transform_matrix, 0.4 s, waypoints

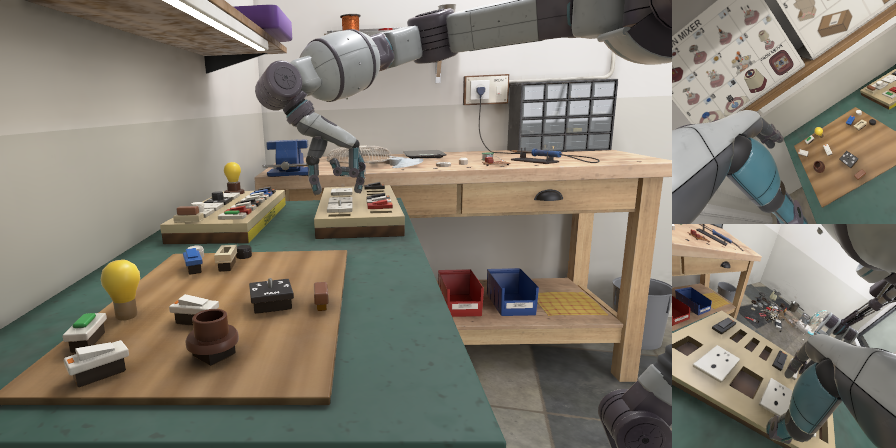R 662 -307 83, 0 -1 -100, -100 -5 0, 47, tips 21 12 153, 22 104 154, 9 54 90. L 609 330 413, 0 0 -100, -100 0 0, 119, tips 22 14 152, 30 -130 154, 6 -130 154. Base. Camera 585 748 261, 8 -97 -24, -100 -7 -4
right matrix: 0.045 -0.999 0.000 0.662 -0.999 -0.045 -0.014 -0.307 0.014 0.000 -1.000 0.083; gripper: 0.047; thumb: 0.021 0.012 0.153; index: 0.022 0.104 0.154; middle: 0.009 0.054 0.090
left matrix: -0.001 -1.000 0.001 0.609 -1.000 0.001 -0.003 0.330 0.003 -0.001 -1.000 0.413; gripper: 0.119; thumb: 0.022 0.014 0.152; index: 0.030 -0.130 0.154; middle: 0.006 -0.130 0.154
base: 0.000 0.000 0.000

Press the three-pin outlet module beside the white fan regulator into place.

right matrix: 0.045 -0.999 -0.005 0.705 -0.999 -0.045 -0.013 -0.305 0.013 0.005 -1.000 0.080; middle: 0.009 0.054 0.092
left matrix: -0.001 -1.000 0.000 0.610 -1.000 0.001 -0.003 0.330 0.003 0.000 -1.000 0.412
